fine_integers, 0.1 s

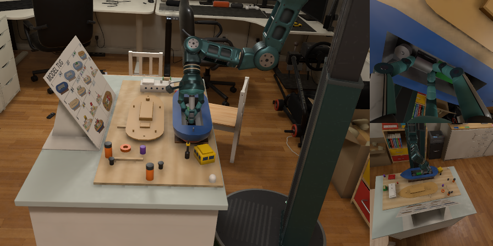R 376 154 72, -4 -1 -100, 30 -95 0, 29, tips 0 -46 153, 10 6 153, -10 6 153. Base. Camera 105 1292 716, 21 -84 -51, -96 -28 6
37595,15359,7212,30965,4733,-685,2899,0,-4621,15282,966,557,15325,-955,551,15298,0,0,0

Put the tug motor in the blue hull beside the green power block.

37623,15533,7020,30913,4853,161,1362,0,-3345,15074,632,338,15163,-545,346,15105,0,0,2
